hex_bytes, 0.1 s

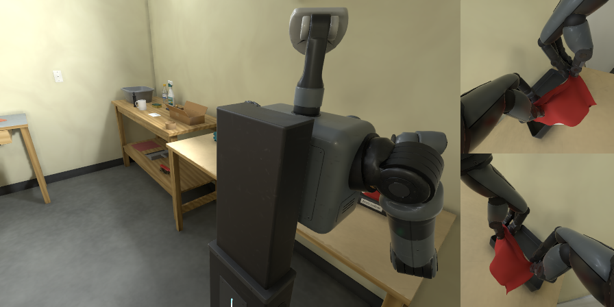R 647 426 816, -6 99 16, 53 -10 84, 0, tips 16 33 123, 23 47 124, 6 45 124, -13 47 121. L 582 440 895, 10 99 -2, -91 9 -40, 0, tips 17 -38 125, 24 -53 126, 6 -53 126, -13 -48 121. Base. Camera 1448, 1 40 92, 100 -2 0

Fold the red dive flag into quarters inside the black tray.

800800800800800800FFF800800800800800800800800800800800800800800800800800800FFF800800800800800800800800800800800800800800800
